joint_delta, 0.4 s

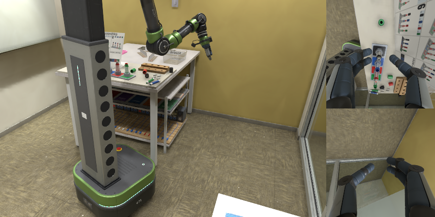R joints 6 11 103 -31 -112 -47, 577 -329 997, 50 -9 -86, 70 62 35, 28, tips 0 -23 145, 12 22 146, -12 21 147. L joints 69 -1 120 32 -92 135, 277 566 1007, 0 0 -100, 97 25 0, 39, tips 0 29 146, 12 -27 147, -12 -27 147. Torso joints 732. Base. Camera -863 -1184 1437, 68 58 -45, 66 -75 2

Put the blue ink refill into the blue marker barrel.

R559493461749498886501t500500500i500500500m500500500 L500499502496501502501t500500500i500500500m500500500 B500500500
